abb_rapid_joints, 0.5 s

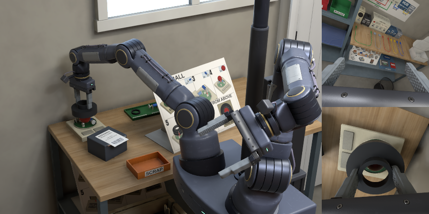R joints 65 46 -11 42 2 74 -94, 260 -772 124, 0 0 -100, 38 -92 0, 58. L joints 60 -32 9 104 54 75 127, 347 332 520, 84 -29 -45, -10 -91 40, 110. Torso joints 588. Base. Camera 942 1181 1172, -42 -78 -46, -88 48 0
T_ROB_R: MoveAbsJ [64.6,45.7,-11.2,42.2,1.8,73.7,-93.9], vmax, fine, tool0;
T_ROB_R: g_MoveTo 58.4;
T_ROB_L: MoveAbsJ [60.0,-32.5,9.4,104.5,54.1,74.8,126.8], vmax, fine, tool0;
T_ROB_L: g_MoveTo 110.0;
Set_torso [588.0];
Set_base [0.0,0.0,0.0];

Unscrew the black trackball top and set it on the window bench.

T_ROB_R: MoveAbsJ [64.4,44.0,-11.7,42.8,2.0,74.7,-91.3], vmax, fine, tool0;
T_ROB_R: g_MoveTo 48.5;
